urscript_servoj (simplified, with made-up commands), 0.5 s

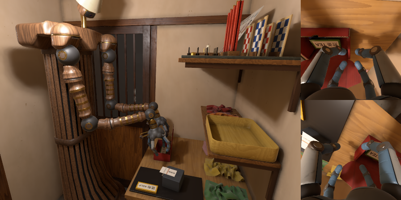R joints -10 7 -17 95 -7 -86 -48, 622 -23 951, 30 -1 -95, 24 97 7, 96, tips 0 -58 179, 58 0 179, 0 58 179, -58 0 179. L joints -2 -5 2 105 -1 -78 -41, 602 241 936, 37 1 -93, -69 67 -27, 45, tips 0 32 179, 33 0 179, 0 -32 179, -32 0 179. Torso joints 644. Base. Camera 815 -1073 1624, -25 93 -26, 97 26 2
right: servoj([-0.1784, 0.1172, -0.3029, 1.6547, -0.1157, -1.4957, -0.8444])
right: rq_move(130)
right: set_thumb([0.000, -0.058, 0.179])
right: set_index([0.058, 0.000, 0.179])
right: set_middle([0.000, 0.058, 0.179])
right: set_ring([-0.058, 0.000, 0.179])
left: servoj([-0.0398, -0.0899, 0.0303, 1.8281, -0.0093, -1.3585, -0.7207])
left: rq_move(196)
left: set_thumb([0.000, 0.032, 0.179])
left: set_index([0.033, 0.000, 0.179])
left: set_middle([0.000, -0.032, 0.179])
left: set_ring([-0.032, 0.000, 0.179])
set_torso([0.644])
set_base([0.000, 0.000, 0.0000])

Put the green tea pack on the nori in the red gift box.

right: servoj([-0.1306, 0.1457, -0.2193, 1.6412, -0.0432, -1.6032, -0.6160])
left: servoj([-0.0483, -0.0221, 0.0200, 1.6210, -0.0264, -1.2490, -0.7055])
left: rq_move(195)
left: set_index([0.032, 0.000, 0.179])
left: set_middle([0.001, -0.032, 0.178])
left: set_ring([-0.033, 0.000, 0.178])
set_base([0.000, 0.000, 0.0006])
